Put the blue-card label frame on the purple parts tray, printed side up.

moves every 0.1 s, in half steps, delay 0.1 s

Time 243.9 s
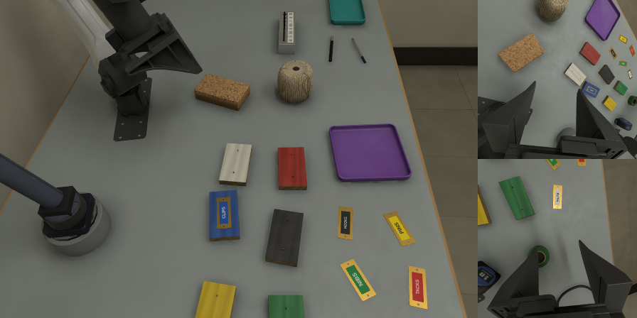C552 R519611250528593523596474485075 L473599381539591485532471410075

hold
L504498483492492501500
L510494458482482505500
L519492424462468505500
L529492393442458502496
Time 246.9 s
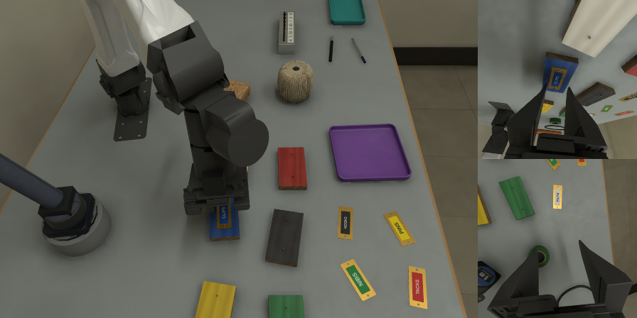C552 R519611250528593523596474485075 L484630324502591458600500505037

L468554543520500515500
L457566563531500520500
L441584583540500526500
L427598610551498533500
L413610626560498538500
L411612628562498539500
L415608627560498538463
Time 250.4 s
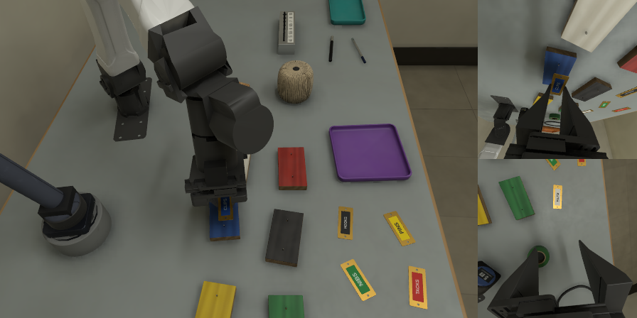C552 R519611250528593523596474485075 L487625325502589455600502508023

L631464556462454491500
L640474562471448492500
L645482566483446494500
L650492569494444499500
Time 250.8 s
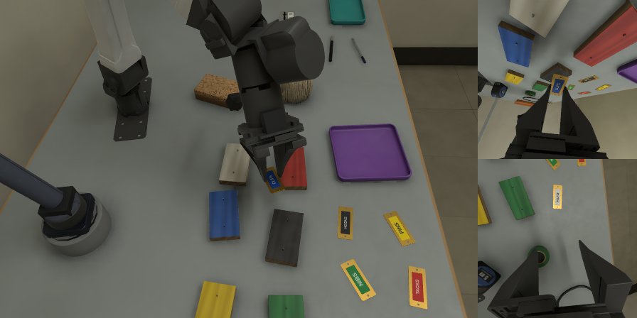C552 R519611250528593523596474485075 L508618334520577439595501532023

L653502569507446505500
L654512571518448512500
L643520568529456522500
L622528563532464528500
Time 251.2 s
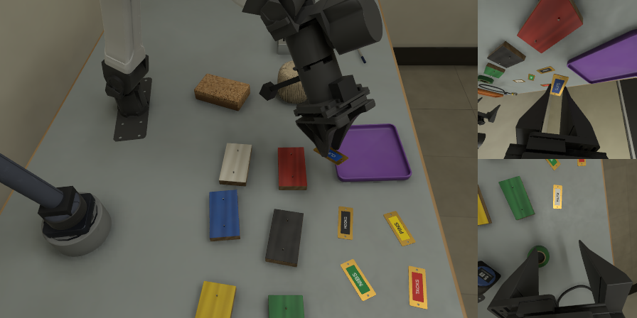C552 R519611250528593523596474485075 L534618345536578450580502560023

L593536553528476526500
L565542543519486519500
L535538529510494513500
L514528516
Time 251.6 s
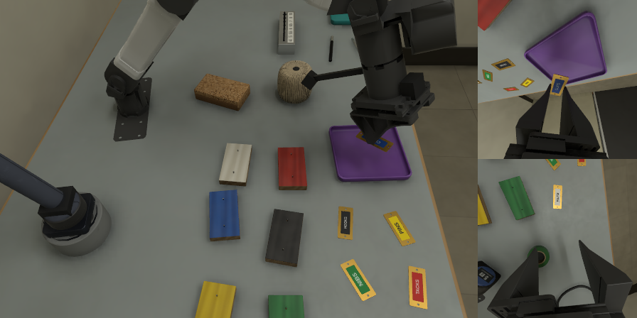C552 R519611250528593523596474485075 L552622354532589469569501572023

L505518507
hold
hold
L503508504
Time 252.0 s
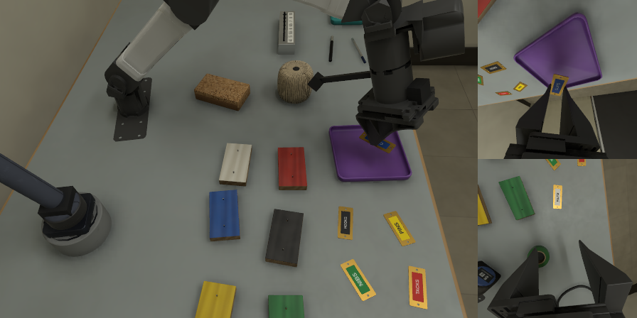C552 R519611250528593523596474485075 L554625356530590470568501573023

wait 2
L502520502502500502500
L502534500502502502500
L500544502502502502500
L500546502
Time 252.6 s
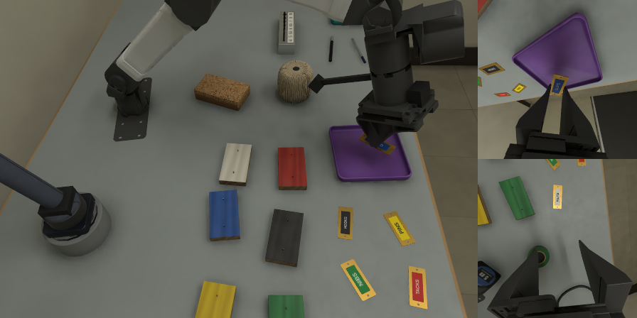C552 R519611250528593523596474485075 L554627355530591470569501572023

L500542502502500502500
L500536502
L500530502
L500524500
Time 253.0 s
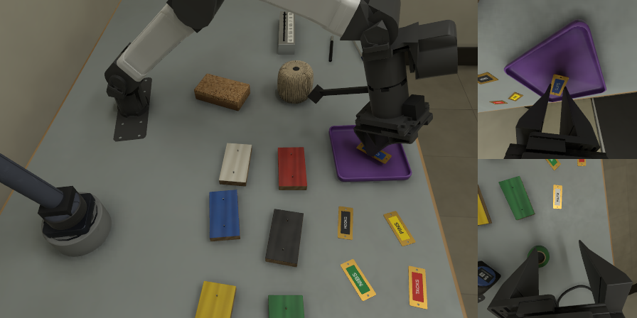C552 R519611250528593523596474485075 L554634355529591471569501572023

L500518500
hold
hold
L498512498502502500515
